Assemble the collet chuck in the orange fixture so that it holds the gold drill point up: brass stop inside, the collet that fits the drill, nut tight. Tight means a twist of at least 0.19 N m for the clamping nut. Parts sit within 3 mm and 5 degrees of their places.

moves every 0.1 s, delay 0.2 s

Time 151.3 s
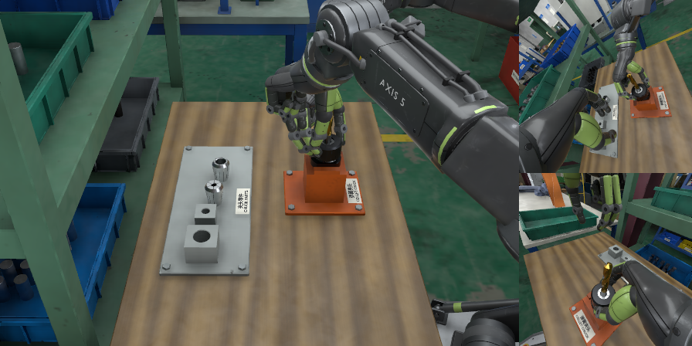C538 R528636450526587457414500448041t514517624i525572625m507574625r490541558l479540552e583599543 L517611421500600500545500411034t515478624i523429625m506429625r490460566l479461559e561573333

R503500502500519500500i497484496r499501499l500501499
R503500502500517500500
R502500502500512500500
R501500502500509500500t508534490m499481493r500501499
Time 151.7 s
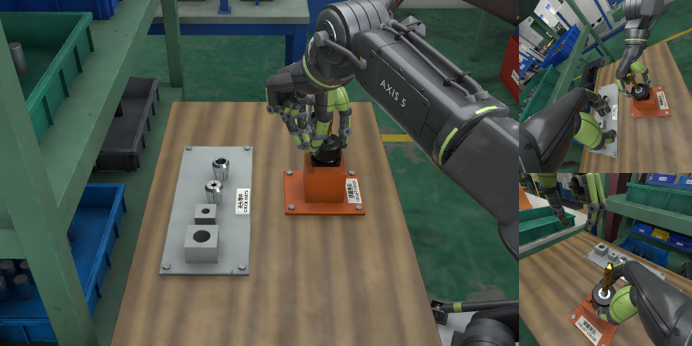C538 R529636450513587452404500474041t511518624i525572625m507575626r490542556l478542551e586589545 L517611420500600500545500411034t515478624i523429625m506429625r490460566l479461559e561573333

R501500502500507500500
R501500502500507500500t510534490e500494498
R502500503500507500500
R502500502500507500500
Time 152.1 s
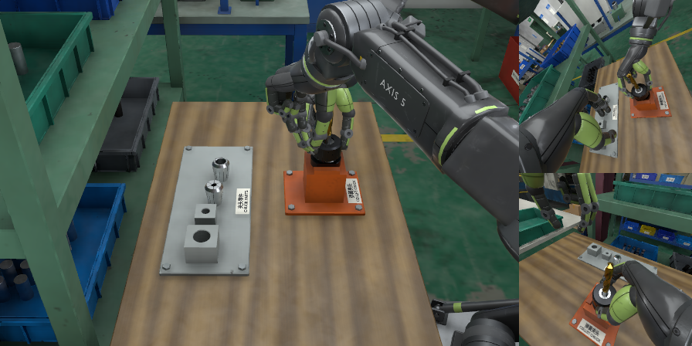C538 R529636449508586450401500485040t511518624i525572625m508575626r490543556l478542551e586586544 L517611421500600500545500411034t515478624i523429625m506429625r490460566l479461559e561573333

R502500502501508500500
R502500502501508500500t510534490i497483495m498480493
R502500502500507499500
R501499501500498500500
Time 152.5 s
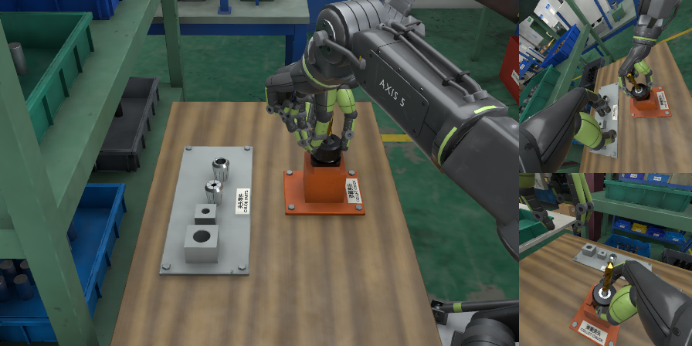C538 R529636450502587450400499494040t512518624i525572625m508575626r490543556l478542551e586584544 L517611421500600500545500411034t515478624i523429625m506429625r490460566l479461559e561573333

Rt511533490
hold
hold
hold
